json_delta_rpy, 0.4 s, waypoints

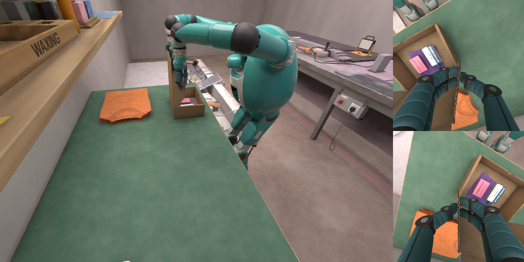R 487 -129 209, 0 0 -100, -48 88 0, 0, tips 0 -7 145, 12 7 146, -12 6 146. L 491 141 208, 0 1 -100, 48 88 1, 0, tips 0 7 145, 12 -6 146, -12 -8 146. Base. Camera 620 976 585, -19 -76 -62, -97 23 1

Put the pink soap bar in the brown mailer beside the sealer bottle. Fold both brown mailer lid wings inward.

{"right": {"position": {"x": -7.2, "y": 26.7, "z": -0.1}, "rotation": {"roll": -0.2, "pitch": 0.4, "yaw": -30.6}, "thumb": {"thumb_x": 0.0, "thumb_y": 20.4, "thumb_z": -11.5}, "index": {"index_x": 0.0, "index_y": -15.1, "index_z": -7.4}, "middle": {"middle_x": 0.0, "middle_y": -13.4, "middle_z": -6.4}}, "left": {"position": {"x": -6.4, "y": -27.1, "z": 1.0}, "rotation": {"roll": 0.0, "pitch": 0.0, "yaw": 30.9}, "thumb": {"thumb_x": 0.0, "thumb_y": -19.3, "thumb_z": -10.9}, "index": {"index_x": 0.0, "index_y": 13.0, "index_z": -7.0}, "middle": {"middle_x": 0.0, "middle_y": 15.4, "middle_z": -8.0}}, "base": {"forward": 0.1, "left": 0.1, "turn_left": 0.0}}
